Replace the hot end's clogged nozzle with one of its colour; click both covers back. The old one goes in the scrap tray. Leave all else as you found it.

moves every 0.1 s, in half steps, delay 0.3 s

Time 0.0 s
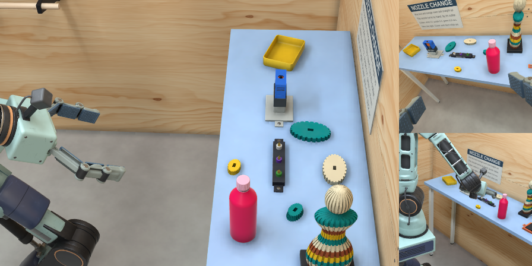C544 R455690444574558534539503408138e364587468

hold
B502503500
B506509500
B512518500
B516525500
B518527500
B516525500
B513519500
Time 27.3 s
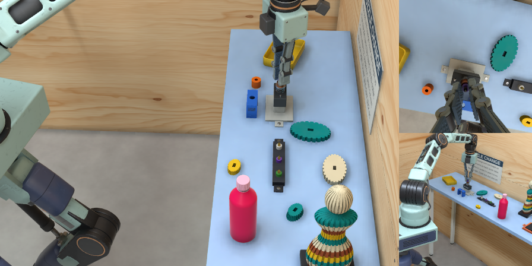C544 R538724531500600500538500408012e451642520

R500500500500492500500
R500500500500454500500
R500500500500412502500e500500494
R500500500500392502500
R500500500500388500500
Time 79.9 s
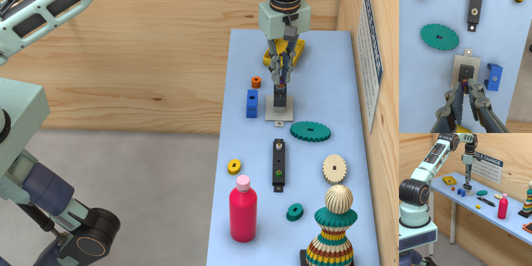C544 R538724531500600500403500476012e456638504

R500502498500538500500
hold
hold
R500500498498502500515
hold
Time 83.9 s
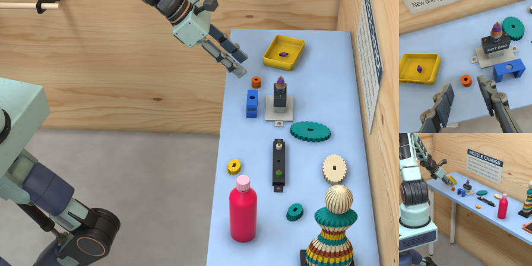C544 R514733554569573494491500400047e411617539

R524524496500500500492
R532538494e520538526
R536542497502500500495e522544528
R534538497e522542524
R528528496500502500500e517534515
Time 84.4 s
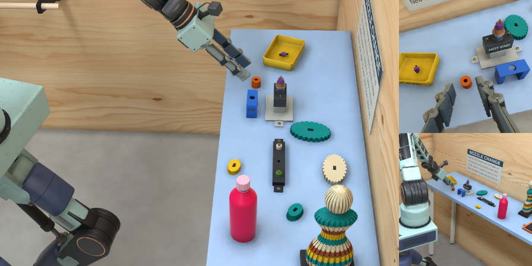C544 R518737553568573494491500400039e414622542

R514514499e507518509
hold
hold
R500500502500498500465
hold
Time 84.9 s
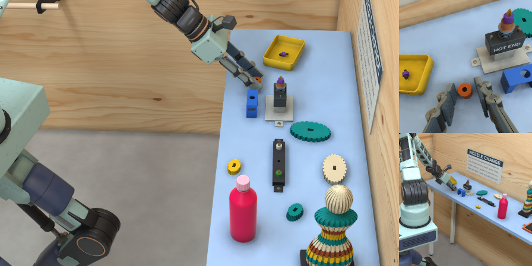C544 R524744552568573493490500400035e418629545

R500500500500500500500
hold
hold
hold
hold
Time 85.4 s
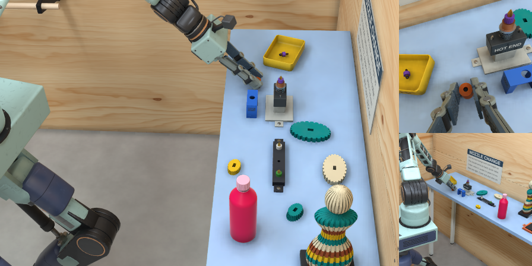C544 R524744553568573494491500400022e418629545

hold
R500484500
R500464500
R500436500
R502414498
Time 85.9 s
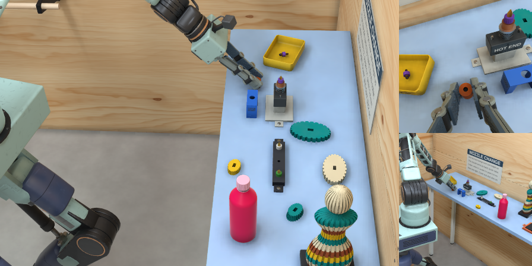C544 R524742553568573494491500400022e418628545

R507400490
R514402477
R530426450
R544458425
R550486415
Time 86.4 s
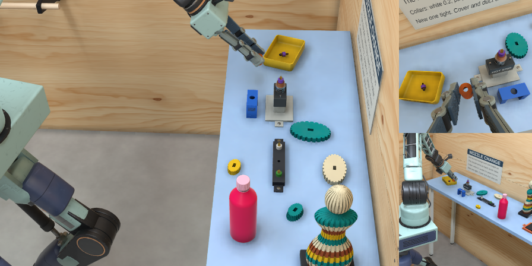C544 R525720550568573493490500400022e419611525

R542504423
R528520450
R512530479
R502522494
hold
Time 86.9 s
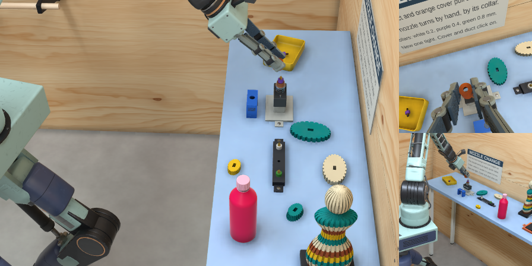C544 R536716531568573494491500400022e425608515

hold
hold
R502510498500500498500
R502516496
R500520500
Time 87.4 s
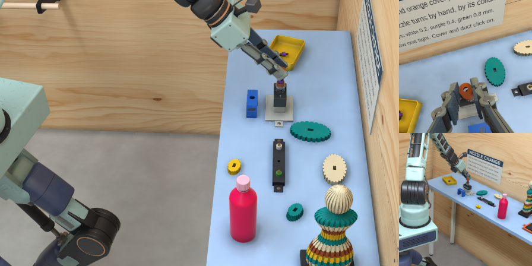C544 R536719531568573493491500400022e425610518

R500518500498500500500
R500518500
R500516500
hold
hold
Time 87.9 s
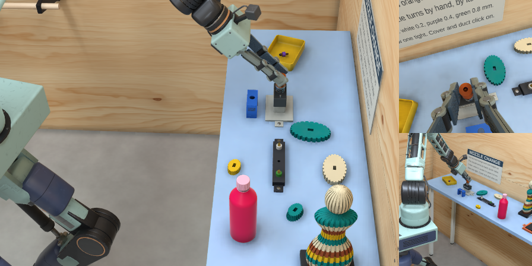C544 R537724530569572493490499400022e425614524

hold
R498512500
R498516498
R498522498
R498528498
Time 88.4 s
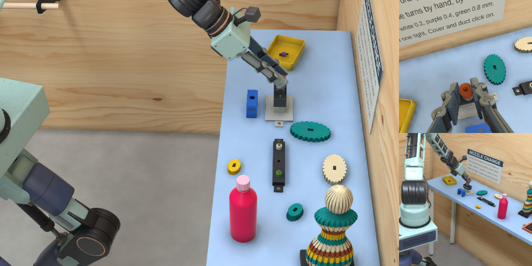C544 R536725530569572493491500400022e424615527

hold
hold
R498532498
R498536498
R496540498
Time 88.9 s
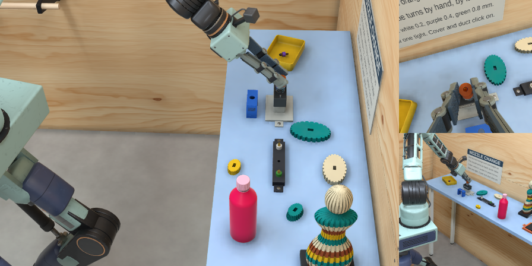C544 R536725530570571493491500400022e423617531

R496544498
R496544498
hold
hold
R494544498
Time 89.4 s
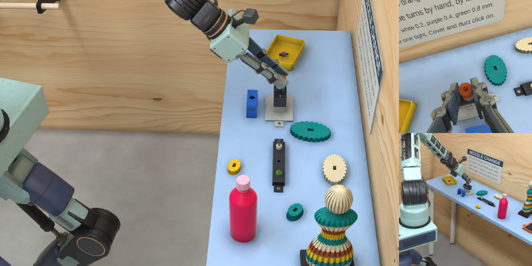C544 R537725530571570493490500400022e421620536

R494550498
R494554498
R494556498
hold
hold
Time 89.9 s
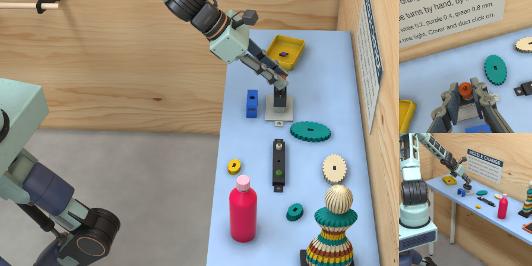C544 R537726530572569493490501400022e419622539

R494546496
R496536498
R496526498
R498516498
R498508498
